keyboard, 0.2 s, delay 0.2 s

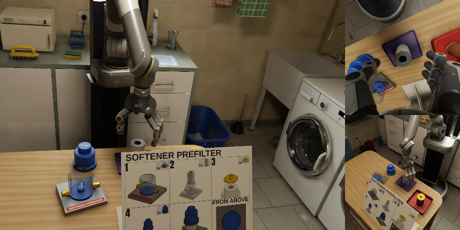R -47 668 999, 0 100 0, 98 0 -19, 118, tips 0 -72 176, 30 69 178, 0 70 178, -30 69 178. Camera 814, 6 49 87, 99 -13 0

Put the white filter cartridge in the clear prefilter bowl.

> f19 s1 x27 thumb 0 4 0 index 0 -6 0 middle 0 -6 0 ring 0 -6 0
